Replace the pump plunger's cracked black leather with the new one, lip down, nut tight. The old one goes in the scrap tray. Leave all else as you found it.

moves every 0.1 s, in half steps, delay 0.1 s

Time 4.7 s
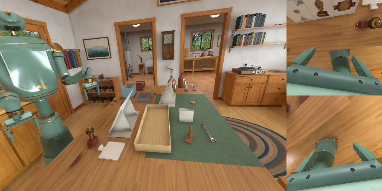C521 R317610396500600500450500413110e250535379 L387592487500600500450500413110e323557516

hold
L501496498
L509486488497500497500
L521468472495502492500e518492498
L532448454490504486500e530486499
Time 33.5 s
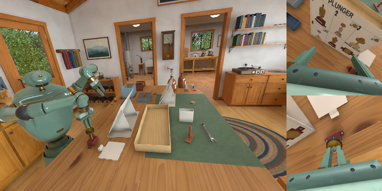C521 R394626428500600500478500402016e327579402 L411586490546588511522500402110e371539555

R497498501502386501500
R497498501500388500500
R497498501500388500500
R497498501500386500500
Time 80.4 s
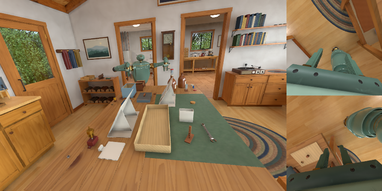C521 R428617820500600500540500591033e362584841 L610611841501600500417501445068e626580907

B510566463
B509565464
B508563465
B508561466
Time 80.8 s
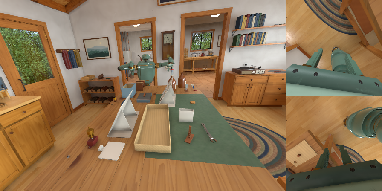C521 R446617830500600500550500586033e383584859 L629611830501600500411501454068e653580893

B509559467
B508558468
B508556468
B508554469
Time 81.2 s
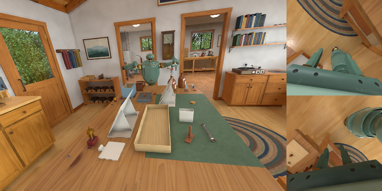C521 R464617837500600500559500581033e404584872 L646611818501600500407501464068e676580879

B507551471
B506549473
B506547474
B506544475
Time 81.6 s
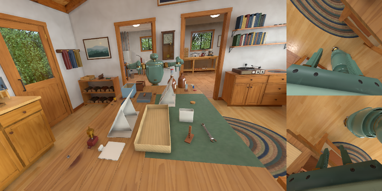C521 R479617842500600500566500575033e422584881 L659611807501600500404501472068e694580865

B505541477
B505538479
B505536480
B504533482
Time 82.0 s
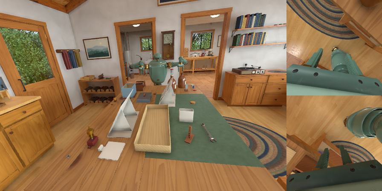C521 R491617844500600500571500571033e437584888 L668611798501600500402501478068e707580853

B503529484
B503526485
B503523487
B502519489
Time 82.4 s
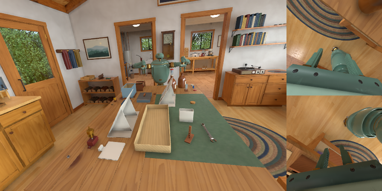C521 R500617845500600500574500567033e448584891 L674611791501600500401501483068e716580844

B502516491
B502513493
B501510495
B500506497
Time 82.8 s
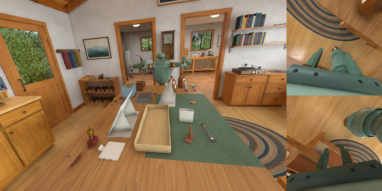C521 R504617846500600500575500566033e453584893 L677611787501600500401501485068e720580840

hold
hold
hold
hold
